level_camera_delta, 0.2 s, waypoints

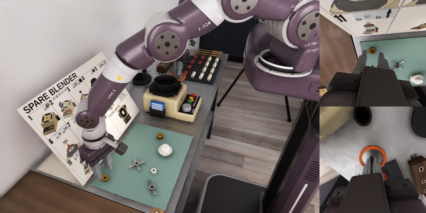R 88 546 1056, -1 100 1, -75 -1 66, 7. L -182 585 474, 1 100 0, 59 -1 81, 33. Base. Camera 632, 0 58 81, 100 1 0

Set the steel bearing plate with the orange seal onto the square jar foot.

R480430450499540500493 L499501500500499500500 B500500500
